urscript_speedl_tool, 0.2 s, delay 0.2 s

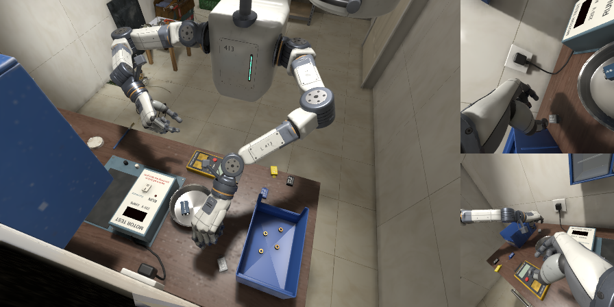R -164 547 500, 82 57 -4, -5 0 -100, 14, tips 15 27 124, 15 67 125, 6 44 74, -10 40 66, -21 39 60. L -46 659 180, 15 90 -41, 74 17 65, 28, tips 15 -17 124, 15 -77 125, 6 -44 74, -10 -40 66, -21 -39 60. Camera 757, 1 81 58, 100 -1 0

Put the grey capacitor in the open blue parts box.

speedl(in_tool([0.000, 0.000, 0.000, 0.00, 0.00, 0.00]), a=5) # right
rq_move(219) # right
set_thumb([0.000, 0.000, 0.000]) # right
set_index([0.000, 0.000, 0.000]) # right
set_middle([0.000, 0.000, 0.000]) # right
set_ring([0.000, 0.000, 0.000]) # right
set_little([0.000, 0.000, 0.000]) # right
speedl(in_tool([-0.010, 0.014, 0.176, 0.03, -0.27, 0.46]), a=5) # left
rq_move(179) # left
set_thumb([0.000, 0.000, 0.000]) # left
set_index([0.000, 0.000, 0.000]) # left
set_middle([0.000, 0.000, 0.000]) # left
set_ring([0.000, 0.000, 0.000]) # left
set_little([0.000, 0.000, 0.000]) # left
